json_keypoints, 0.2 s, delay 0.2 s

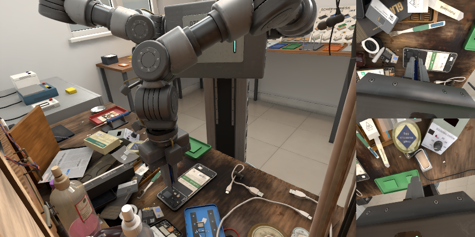R 367 -140 92, 0 0 -100, -42 -91 0, 0. L 571 -7 48, 0 0 -100, -86 52 0, 8. Base. Camera 915 199 425, -80 -38 -47, -37 92 -11
{"right": {"points": [367.2, -139.7, 212.0, 371.5, -130.8, 92.0, 363.0, -148.9, 92.1]}, "left": {"points": [571.1, -7.1, 168.0, 559.1, 0.7, 48.0, 583.3, -13.9, 48.0]}, "base": [0.0, 0.0, 0.000]}

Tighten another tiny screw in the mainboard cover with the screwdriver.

{"right": {"points": [367.2, -139.6, 212.0, 371.5, -130.8, 91.9, 363.1, -148.9, 92.0]}, "left": {"points": [574.1, -12.0, 168.1, 564.5, -15.5, 48.2, 583.1, -7.7, 48.1]}}
